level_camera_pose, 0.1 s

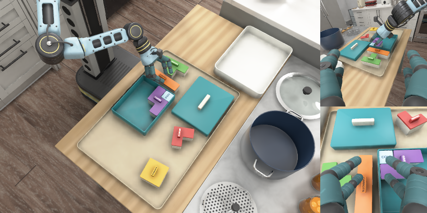R 29 955 643, 55 72 -43, -62 0 -79, 41, tips 19 -28 131, 19 28 131, -19 29 131, -19 -28 131. L 67 815 971, -10 27 -96, -98 15 14, 112, tips 19 66 131, 19 -66 131, -19 -66 131, -19 66 131. Base. Camera 1065, 1 89 46, 100 -2 0
R507739411555572457438500421041t500500500i500500500m500500500r500500500 L517704493490527404402515514112t500500500i500500500m500500500r500500500 B500500500

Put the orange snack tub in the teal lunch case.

R509741417554572457438499422041 L517704493490527404402516514112
